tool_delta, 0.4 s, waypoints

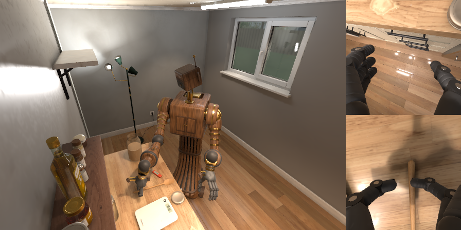R -240 1016 725, -25 96 -9, -34 0 94, 22, tips 0 -20 129, 23 103 129, 0 19 131, -23 103 129. L 202 951 668, -20 81 -56, -55 38 74, 100, tips 0 60 145, 23 -58 147, 0 -58 147, -23 -58 147. Camera 1034, 0 50 87, 100 1 0

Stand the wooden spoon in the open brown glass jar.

R495503517500499500501t500500500i500500500m500500500r500500500 L501501500500500500499t500501500i500499500m500501500r500500500
